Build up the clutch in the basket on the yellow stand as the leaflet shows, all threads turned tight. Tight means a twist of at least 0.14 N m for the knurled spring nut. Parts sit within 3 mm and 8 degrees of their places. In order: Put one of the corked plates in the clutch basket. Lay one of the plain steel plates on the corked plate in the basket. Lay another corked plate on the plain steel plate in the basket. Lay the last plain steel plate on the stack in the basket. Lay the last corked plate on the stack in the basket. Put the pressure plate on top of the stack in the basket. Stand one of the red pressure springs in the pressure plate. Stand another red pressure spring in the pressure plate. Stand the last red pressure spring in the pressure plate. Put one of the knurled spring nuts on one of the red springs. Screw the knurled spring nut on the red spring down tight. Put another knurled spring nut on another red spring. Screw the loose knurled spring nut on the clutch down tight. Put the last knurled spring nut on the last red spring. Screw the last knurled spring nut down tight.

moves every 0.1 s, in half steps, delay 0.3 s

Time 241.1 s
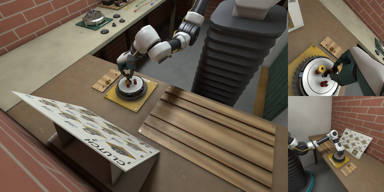C550 R468618384500600499409500541006t516532624i516562626m507544565r490543557l478541552e545594429

R504498499500500498500t500496500i500503499
R504498501500466498500t500496500
R503496504502428500500
R502496502500402500500
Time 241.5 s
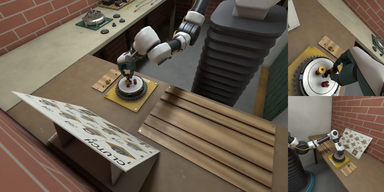C550 R469618383499600500413500549008t515531624i516565626m507544565r490543558l478542553e544593427

R502496502500392500500m500499503r500500502l501499502
R502496500498390500500i499500500m500499505l501498503
R502496500498390502500m500500506r500497504l500500503
R504496499498388500500m500500505r500498504l500500502
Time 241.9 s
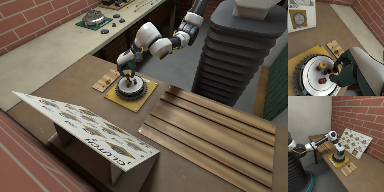C550 R469618384501600500400501500012t515528625i516566625m507544565r490543558l478542553e544599441

R504496499500390500500m499500502r500499504l500500502
R504496499500388500500m499500502r500500503
R502496500500390498500m500500502l500500502
R500494500498390498500r500500502l500500501
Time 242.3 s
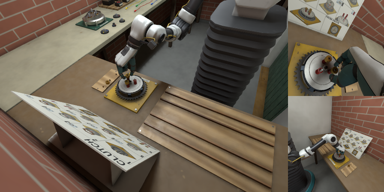C550 R469618384500600500427500431012t515528625i515567625m507543572r490540563l478541556e533597459

R502494500498392498500
R502496500498392500500l501499501
R502496500500392500500
R502494498500402498500
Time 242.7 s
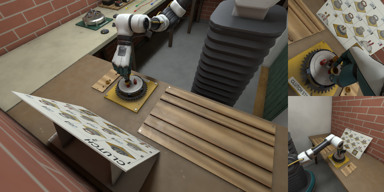C550 R469618384500600501494501400012t515528625i515566625m507543574r490540566l478540558e520587463

R504494499500440498500
R504496501500476500500
hold
hold
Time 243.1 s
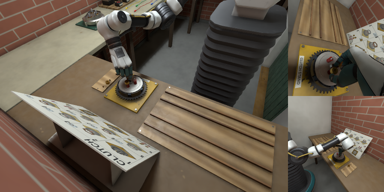C550 R469618383500600500559500419012t515527625i515566625m507543574r490540566l479539559e515578447

hold
R502496500500500500500
Rt500505500i500496501
hold
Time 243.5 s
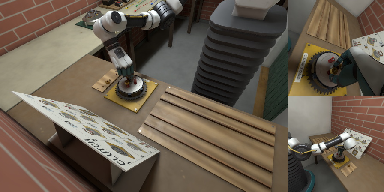C550 R469618384500600500562500422013t515527625i515566625m507543574r490540566l479539559e515578446

Rt500501500i501495500
Rt500505498i501496498r500500499
R504496499500512500500t500504499i500498499r499500500
R504496499500550500500i500497499
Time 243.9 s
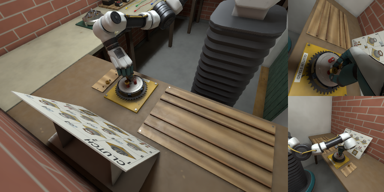C550 R468618384500600500562500422009t515529625i515563626m507543574r490540566l479539559e515577446

R504496501500588502500t500511498i501490498m500500498r500500499l500500499
R504496501500604500500t502520494i503482494m500500497r500500497l500500497
R506496501498608500500t504524491i504478491m500500497
R504496499498608500500t505519493i503482493m500500497r500500497
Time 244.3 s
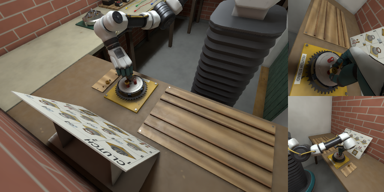C550 R468618384500600501545500411008t514529625i516561625m507543574r490540566l479539559e517582455

R506496499500610502500t505514495i502486495m500500497r500500497l501501498
R504496499500612500500t506511497i502488496m500500497l501501498
R504496499500612500500t506510498i502490497m500500497r500500497l501501498
R504496499500612502500m500500497r500500497l500500498
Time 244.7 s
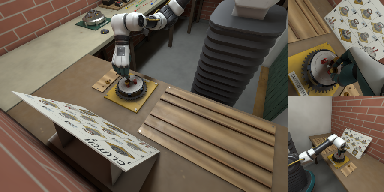C550 R468618384500600500473500404005t512532624i516560625m507544570r490540563l479539556e526592464

R506496499502612502500t504510498i501490497m500500497l500500498
R506496499502614500500t504508498i501491497m500500497r500501497l500500498
R506496499502612500500t504506498i501492497l500501498
R504496499502612500500t504505499i501493498m500501499
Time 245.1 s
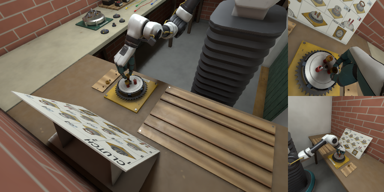C550 R468618384500600499414500449006t514532624i516561626m507544567r490540559l479540554e540599451

R506496497502602500500t503504499r500502500l500501500
R506494497502566500500t503508498i502488497l500500501
Rt502511497i502485496
R504496501502506500500t502510497m500500499r499501499l500500499
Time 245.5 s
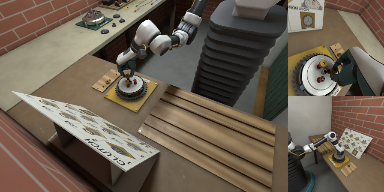C550 R468618384500600499403500522006t515532624i515562625m507544564r490541557l478541551e545596432

R506496499502500500500t502509497i502487496
R506496499t501507498i501490497
Rt500504499i501492498
R504496499502508500500t500502500i500496499
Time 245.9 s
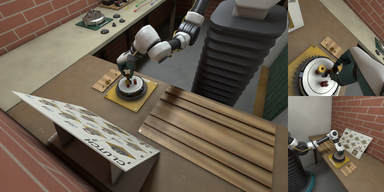C550 R468618384500600499409500541006t516532624i515562626m507545564r490543557l478541552e545594429

R504496499502520500500t500499500i500499500
R504498499500514500500t500498500i500502500
R504498499500492498500t501496500i500504500
R504498501500456498500
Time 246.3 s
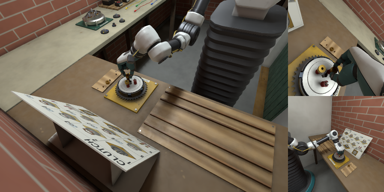C550 R468618384499600500411499545007t516532624i515563626m507545563r490543556l478542551e544593428

R502496502500420500500t500498500
R503496504500396500500i500501500m500500502r500499502l500500501
R502496502500390502500t499500500i500500499m500499506r500500503
R502496500500388502500m499498507r500498505l501498505
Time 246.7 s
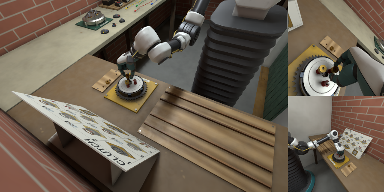C550 R469618383500600500405501532013t516528624i515567626m507545563r490543556l478542551e545596433

R502496500500388500500t499499500m499499506r500499503l501499503
R504494499500388500500m499501504r501497504l501498505
R504494499498388500500i500499500m500501503r501498504l501499504
R504496499498388498500r500499503
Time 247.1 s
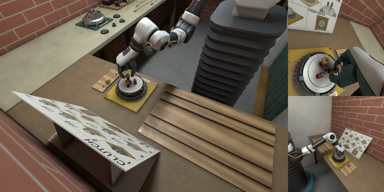C550 R469618384500600501409500458012t516528624i515567625m506543569r490542560l478540554e539599452

R502496500500390498500m500500502r500500502l500500502
R500496500500390498500
R502496500498392498500r500501501
R502494500498394498500m500500501
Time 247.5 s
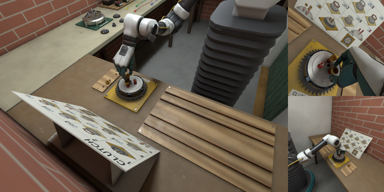C550 R469618384500600501463501407013t515527624i515567625m506543573r490540565l479539559e525591464

R500494500500390500500
R502494498500412500500
R504494497498452500500
R504496501
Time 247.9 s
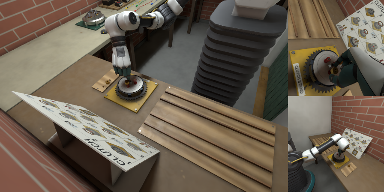C550 R469618384500600500536500407013t515527624i515566625m506543574r490540566l479539559e516581453

R505496503500498500500
hold
hold
Rt500505500i500496500
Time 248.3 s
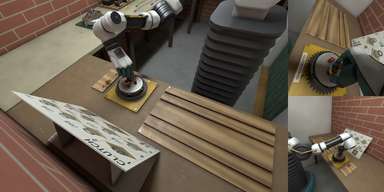C550 R469618383500600500563500422013t515527624i515566625m506543574r490540566l479539559e515578446

hold
Rt500501500i500495500
Rt500505499i500497499
Rt501515496i502489496m500500497r500500498l500500498
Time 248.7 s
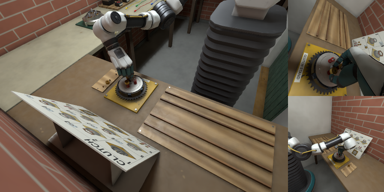C550 R469618383500600500563500422011t515528625i515565625m506543574r490540566l479539559e515577446

Rt501518494i502486494r500500497l501500497
R504496499500508500500t501519493i502485494m500500497
R504496499500542500500t502520493i503484494m500500497r500500497l501501497
R504496501500582500500t502526490i504479491m500500497r500500497
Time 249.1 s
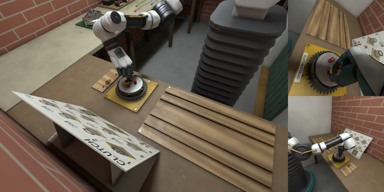C550 R468618384500600500563500422007t516530624i516561625m506543573r490540565l478539558e515577446

R504494501500602502500t504531487i505475488m500500497l500500498
R504494501498606500500m500500497r500500497l500500498
R504494499498608500500t509529488m500500497l500500498
R504496499498610500500m500500497r500501497l500501498
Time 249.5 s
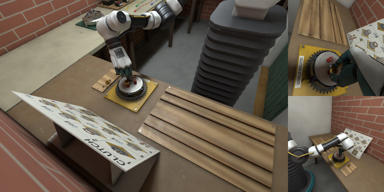C550 R468619384500600501531501405005t512531624i517560624m506544569r490540561l479540555e518584459

R502494500500612502500t509527489i504477490m500500497l500501498
R504494499500612502500t509524490i504480491
R504494499502612500500t509523492i502481492m500501498r499501499l500501499
R504494499502614500500t510522492i500480491
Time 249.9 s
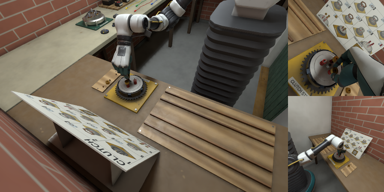C550 R469619384501600500459500409005t511532623i516560624m506544565r490541558l479540552e529594463

R504494499502614500500t510523491i502478490m500501499r499501499
R504494499502614502500t508522492i504480492r500501499
R506496499502612500500
R505494495502606500500t508524490i501475489
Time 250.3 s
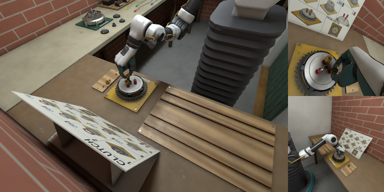C550 R468618384501600499407500463005t514533623i516561624m507545563r490542557l478541551e542600447

R506494497502574500500t508525490
R506494497502534500500t507524490i503476490r500501500
R506494499502508500500t506522491i504478491
R504494497t505520492i502479491
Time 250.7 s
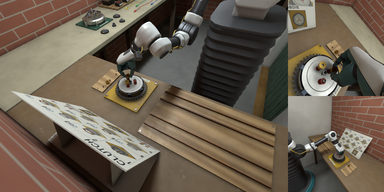C550 R468618384500600499406500534005t516533623i515562625m507545563r490542556l478542551e545595430

Rt509525490i497473486
R504494497502506498500t504515495i501483493
R504496497502518500500t499502499i504496499
R506496497500518500500t498499500i505501501
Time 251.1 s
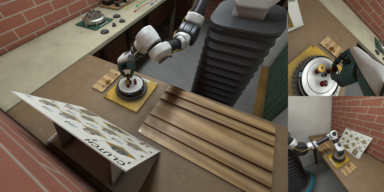C550 R468618384499600499409500541005t515533623i518562625m507545563r490543556l478542551e545594429

R506496497500498500500i504501500
R504496499502462498500t500499500
R502498502502424498500
R503496504500400500500t500497500i500501500m500500502r500499501l500499501
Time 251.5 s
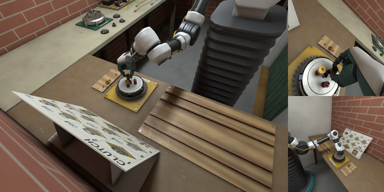C550 R469618384499600499413499549007t514532623i521564626m507545563r490543556l478542551e545593428

R503496504500392500500i499501500m500499503r500498502
R502496502500390500500t501497500i497501500m500499505r500498503l500500503
R502496500500388500500t501498501i497501501m500500506r500497504l500499503
R504496499500388500500i496501501m500500506r500499506l501498503
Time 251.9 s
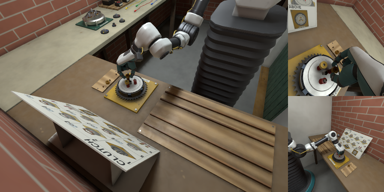C550 R469618384500600500400500499009t514530623i522564625m506545564r490543557l478541552e544599442

R504496499500388500500i497501500m500500505l501499505
R504496499500388500500i497501499m500499504r500501503
R502496500498388498500r500500502
R500496500498388498500r500500502l500500502
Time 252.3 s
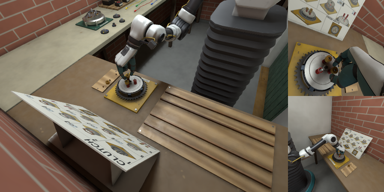C550 R469618384500600501428500430012t515528624i518565626m506544571r490540562l478539555e533597460

R500496500500392498500i499501500
R502496500500392498500i499501501
R502496500500392498500
R502494500498404500500
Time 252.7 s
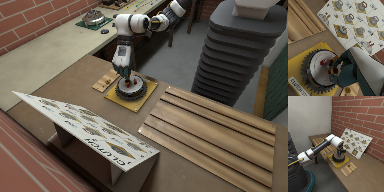C550 R469619384499600501496501400012t515528624i516566625m507543574r490540565l479539559e520587462

R504494499498442500500
hold
hold
hold
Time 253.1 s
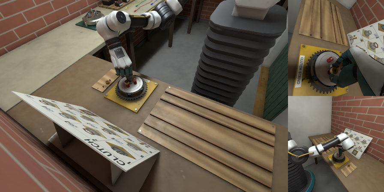C550 R469618383500600500559500420013t515527624i515567626m507543574r490540566l479539560e515578447

hold
hold
Rt500502500i500496499
Rt501513497i502486496m500500499r500500499l500500499
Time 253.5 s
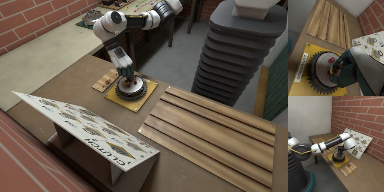C550 R469618384500600500562500422013t515527624i515567626m507543574r490540566l479539560e515578446

Rt502526491i504474490m500500497r500500497l500500497
Rt504536484i506468484l501500497
R504496499500516500500m500500497r500500497
R504496499500554500500t504529488i505474488m500500497r500500497l501501498
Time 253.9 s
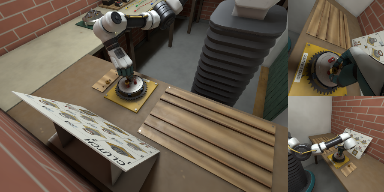C550 R469618384500600500562500422007t515530624i516561624m507543573r490540565l478539559e515578446

R504494501500590500500t503522492i503482493m500500497l501501498
R504494501500604500500t504516495i502488496m500500497r500500497l500500498
R504496499498606500500t505511497i501491497m500500497r500500497l500500498
R504496499498608502500t506512497i501490497m500500497l500500498
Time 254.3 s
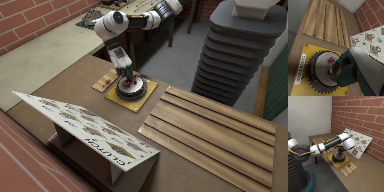C550 R469619384500600501543500410005t513531624i516559624m507543569r490540561l479540556e517583456

R504496499500610502500t506513496i501488496m500500497r500501497l500501498
R504496499500610500500t506514496i501487496m500500497l500501498
R504496499500612500500t506516495i502484494m500501498
R504496499500612502500t506517494i502483493r499501499l500501499
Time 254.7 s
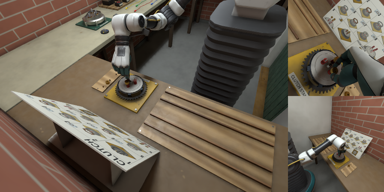C550 R469618384500600500471500404006t513531624i516561625m507543566r490540558l479540553e527592464

R504496499502614502500m500502499l500501499
R504496499502614500500i503482493r499502499
R504496499502612500500t506519493i504480492
R504496499502612500500t506521492i504478491
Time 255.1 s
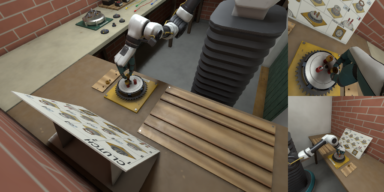C550 R468619384500600499413500451006t514532624i515561625m507544563r490541556l478542551e540600450

R506494499502600500500i504477490
R506494499502560500500t505521492
R506494499502522500500
R506494499502504500500i503478491
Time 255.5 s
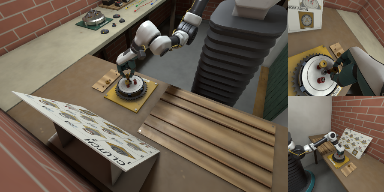C550 R468619384500600499403500525006t515533623i516561625m507546562r490543556l478542551e545596432

Rt505520493
Rt504518494i503481493
R506494499502510498500t502508498i502491498
R506496499502522498500t500499500i500501500
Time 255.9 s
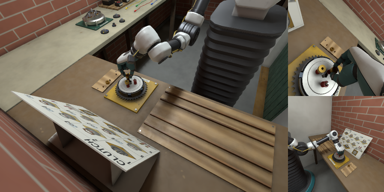C550 R468619384499600499409499541006t515533623i515561625m507546562r490543556l478542551e545594430

R506496499502512498500t500497500i500502500
R504496499502488500500
R504498501500450500500t500498500
R502498502500418500500
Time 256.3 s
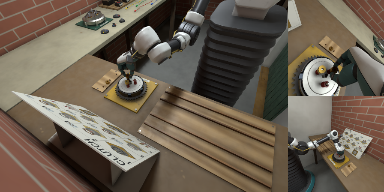C550 R468618384499600500413500549008t515532624i516564625m507546562r490543556l478542551e544593427

R502496502500396500500i500499499
R502496502500388500500
R504496499500388500500
R504496499500388500500
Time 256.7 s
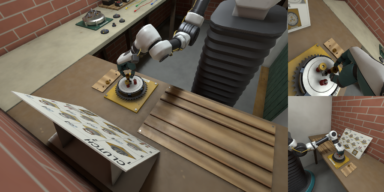C550 R469619384500600500401500512011t515530624i515565625m507546562r490543556l478542551e545598438

R502494500500388500500
R502496500500390498500i500499500
R502496500500388498500t500499500m500500502r500499502l500499501
R502496500498390498500i500501501m500500504r500498504l501498503
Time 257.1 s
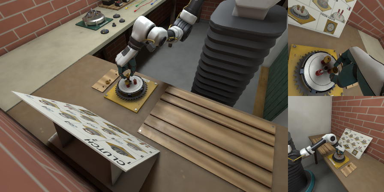C550 R469619384500600501420500440011t515530624i515565624m507546562r490543556l478542551e535598457

R502494500498390498500t500498501m500498507r500499503l501498506
R500496500500392498500m500499504r500499506
R500496500500392498500i500501500
R500496500500392498500m499500502r500499504l500500502
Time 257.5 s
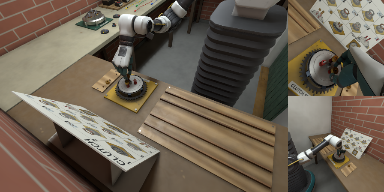C550 R469619384499600501483501401011t515529624i515565625m507545565r490541558l478540553e522588464

R504494499498414500500m499501503r500500502
R506494499498456500500r500500502l500500502
Rm500500502
Rm500500502
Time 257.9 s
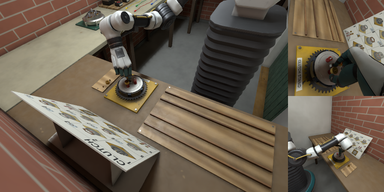C550 R468619384500600501553500415013t515527625i515566625m506544569r490540564l478540558e515579448

R502496502500500500500l501499500
Rm500500502
hold
Rt500506500i500496500m500499502r500500501l500500501
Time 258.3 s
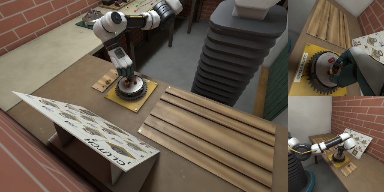C550 R469618384500600500562500422013t515527625i515567625m506544572r490540565l478540559e515578446

hold
Rt500501500i500495500
Rt500506498i500497499l500500499
R504496499500510500500t500512496i501492497m500500497r500500497l500500497
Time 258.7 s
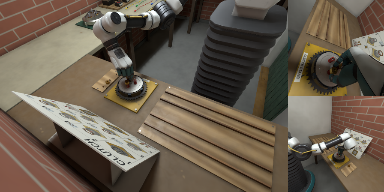C550 R468619383500600500562500422011t515528625i515565625m506544574r490540566l479539560e515578446

R504496501500546500500t501516495i502489496l501500497
R504496501500584500500t502521493i502485494m500500497r500500497
R504494501500604500500t503523492i503482493m500500497r500500497l501501497
R506494499500608500500t504528489i504476490m500500497
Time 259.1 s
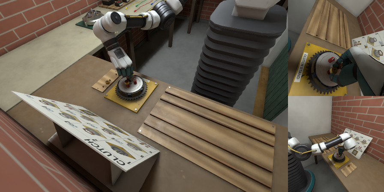C550 R468619384500600500558500419007t515530624i516561625m506543573r490540565l478539558e516580450

R506494499500608500500t505529488i505475489m500500497r500500497
R506494497498610502500i503474488m500500497r500500497l500500498
R504494497498610502500t508528489i500476489m500500497l500500498
R500494500500612502500t508527490i504478491m500500497r500501497l500500498
